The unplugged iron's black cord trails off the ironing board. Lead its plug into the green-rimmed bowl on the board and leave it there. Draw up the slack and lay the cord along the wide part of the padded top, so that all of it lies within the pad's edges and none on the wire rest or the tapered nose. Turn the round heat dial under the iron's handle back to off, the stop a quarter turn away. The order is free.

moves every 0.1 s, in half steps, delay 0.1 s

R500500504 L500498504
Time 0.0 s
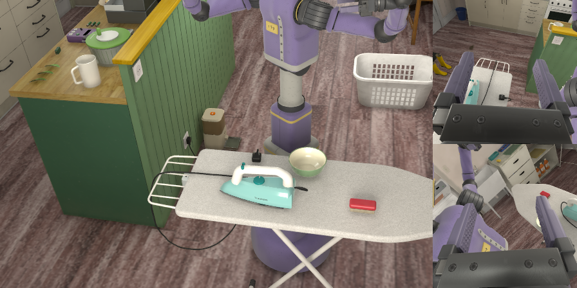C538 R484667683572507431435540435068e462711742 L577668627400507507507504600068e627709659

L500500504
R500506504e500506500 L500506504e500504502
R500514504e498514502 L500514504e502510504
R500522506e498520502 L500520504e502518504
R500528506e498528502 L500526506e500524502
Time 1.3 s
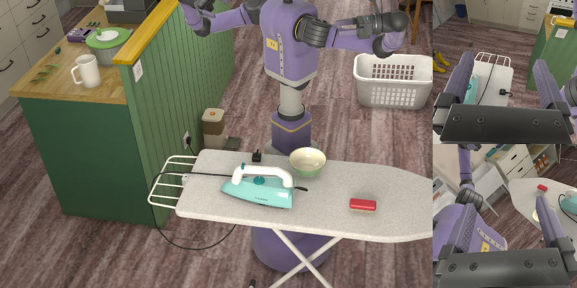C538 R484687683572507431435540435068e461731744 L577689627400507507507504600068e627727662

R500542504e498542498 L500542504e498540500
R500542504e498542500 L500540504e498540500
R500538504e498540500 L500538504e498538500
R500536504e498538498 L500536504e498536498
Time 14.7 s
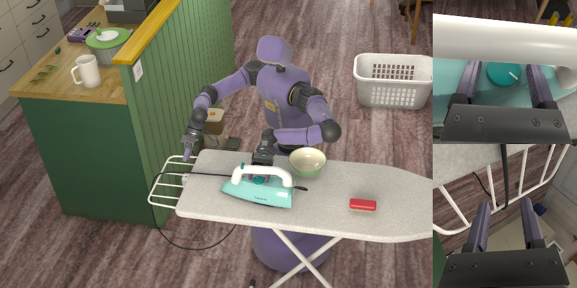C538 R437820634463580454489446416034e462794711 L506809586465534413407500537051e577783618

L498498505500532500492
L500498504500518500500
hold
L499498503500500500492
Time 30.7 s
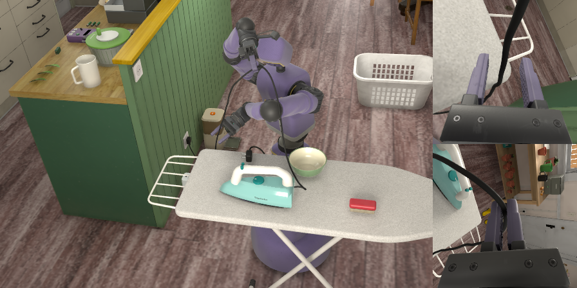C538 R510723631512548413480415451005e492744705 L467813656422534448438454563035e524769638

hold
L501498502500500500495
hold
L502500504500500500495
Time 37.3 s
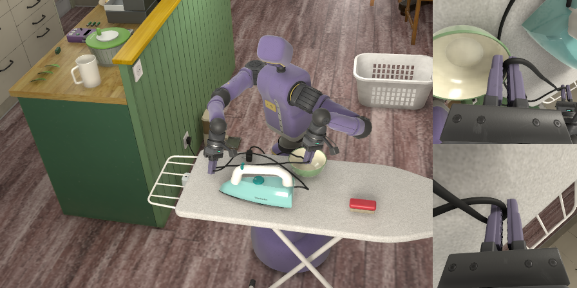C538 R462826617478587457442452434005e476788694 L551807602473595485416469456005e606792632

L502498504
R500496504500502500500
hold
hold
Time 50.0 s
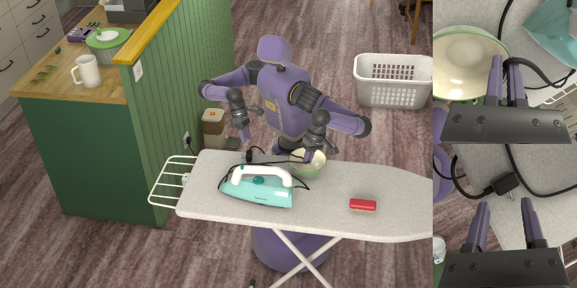C538 R498812650521587456455469417036e461788713 L552807602474595485416470456005e606792632

R484552586499502461500
R493566577496498460500
R498576565491492462500
R501582553484488468500
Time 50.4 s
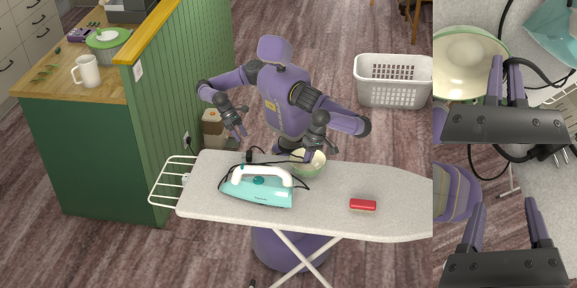C538 R495827669549574453448481417043e457805743 L552807602474595485416470456005e606792632

R505588538475480476500
R506590522465474484500
R508588507460470491500
R512584497457468499500
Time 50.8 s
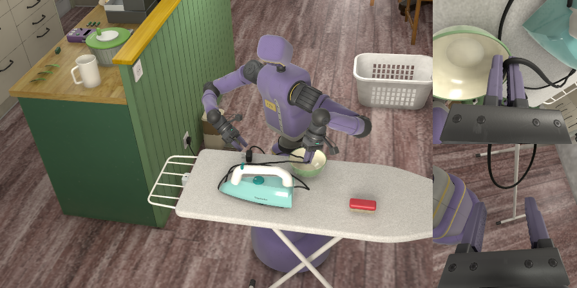C538 R496844674565556449458471414043e463815754 L552807602474595484416470456005e606792632

R517584489457470503500
R520584486460472504500
R527578482470478501500
R531568482481488502500
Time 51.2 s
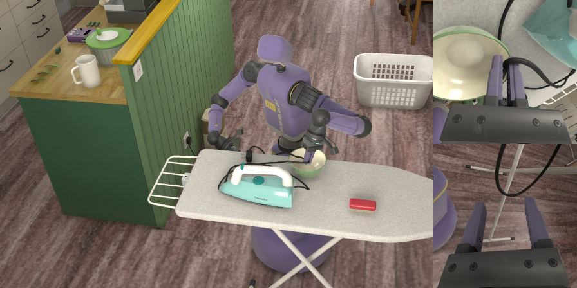C538 R501865670578538450477444421043e473830746 L552807602474595484416470456005e606792632

R527550487490494503500
R516528492
R507512496
hold
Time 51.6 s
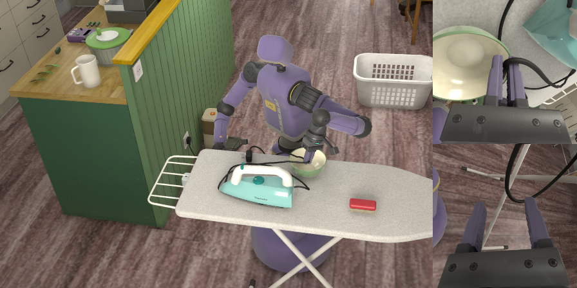C538 R505873667579537451480440423043e477834742 L552807602474595484416470456005e606792632

hold
hold
hold
R505504497500500500496
R511510490
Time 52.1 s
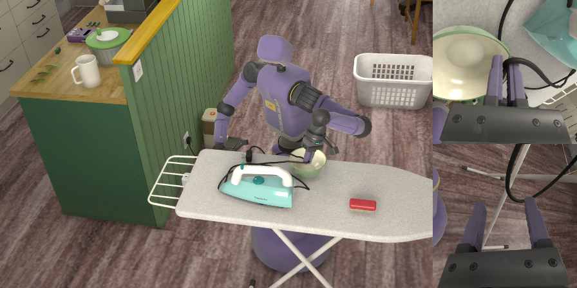C538 R505873667579537451480440422043e477834742 L552807602474595484416470456005e606792632

R520518481
R526524476499500503500
R529522477
R529516482
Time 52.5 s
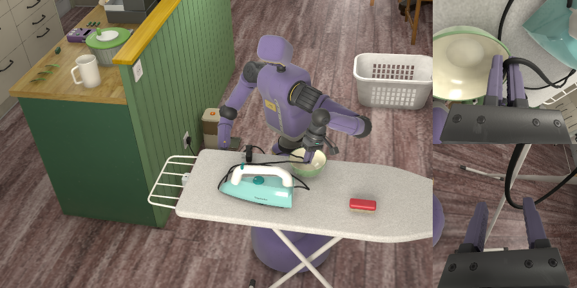C538 R510878662579538451481440423039e480836737 L552807602474595484416470456005e606792632

R524512486
R516508492
R508502498
R503500501
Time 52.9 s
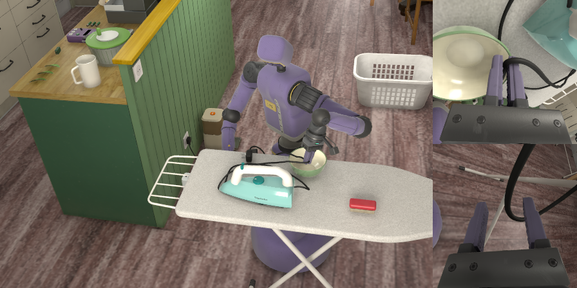C538 R514880659579538451481440423039e483838733 L552807602474595484416470456005e606792632

hold
R501498502500500500495
hold
hold
R499498503499500498495
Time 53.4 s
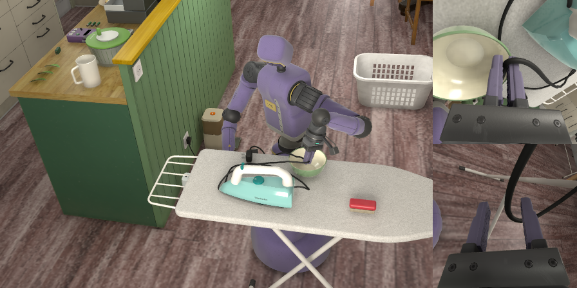C538 R514880659579538451481440422034e483838733 L552807602474595484416470456005e606792632

hold
R501498502498500501495
hold
R502498504500500500495
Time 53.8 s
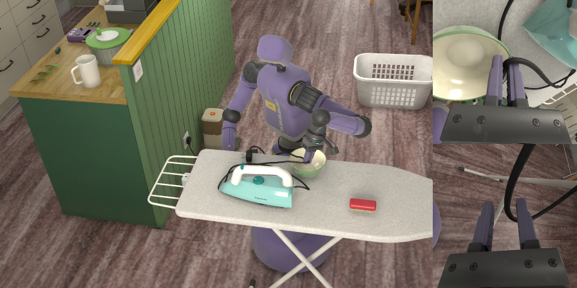C538 R514880659579537451480439423024e484838733 L552807602474595484416470456005e606792632

hold
R499498503500500500495
hold
R501498502500500500495
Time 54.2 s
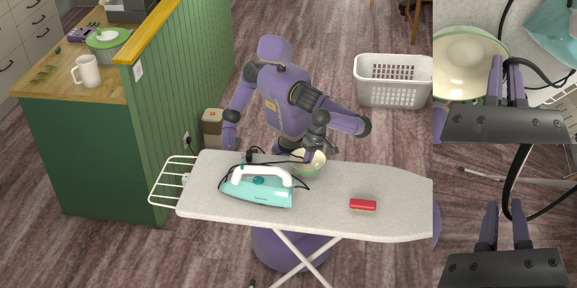C538 R514880659579537451480440423014e484838733 L552807602474595484416470456005e606792632

hold
R501498502500500500497
hold
R499500503500500500497
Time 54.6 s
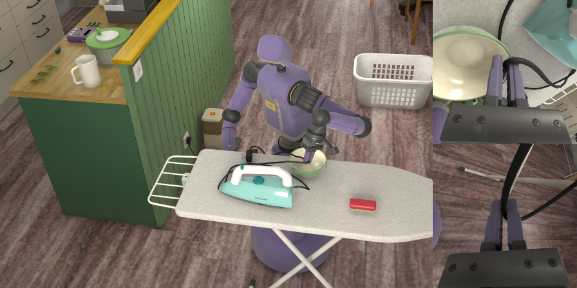C538 R514880659579537451480440423005e484838733 L552807602474595484416470456005e606792632

hold
hold
R501498502498500501504
hold
hold
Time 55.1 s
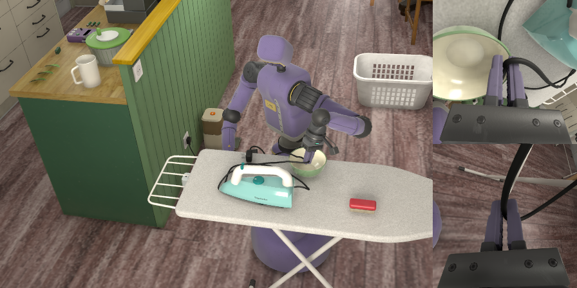C538 R514880659579537451480439423005e484838733 L552807602474595484416470456005e606792632

hold
hold
R500488509504502503500 L501498502498502501500
R496474520505504506500 L501498502497504499500
R492454533508504512500 L502498504497508499500
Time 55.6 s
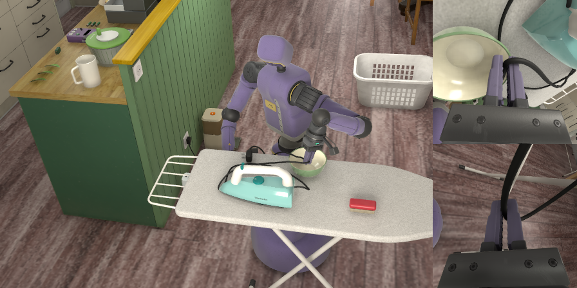C538 R514879660577540450481440422005e483838734 L552807602473595484415469457005e606792632

R489436546511506517500 L502498504496514497500
R486422554514510520500 L501500502494518496500
R484414554518514518500 L501500502494520496500
R482410545525524515500 L503500501494520496500
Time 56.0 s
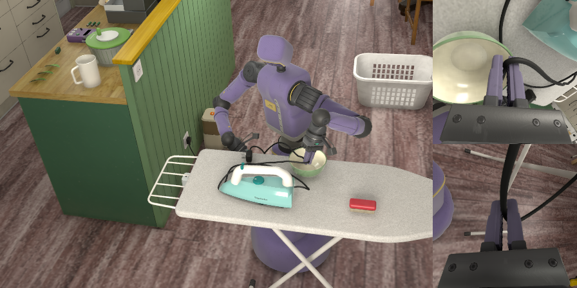C538 R510862671565557450483447417005e470826750 L552807602474595484410470470005e606792632

R477410536533536508500 L503500501494520496500
R475416521537546502500 L503500501494522496500
R476428510537552498500 L503498501494522496500
R475436503538554495500 L503498501494520496500
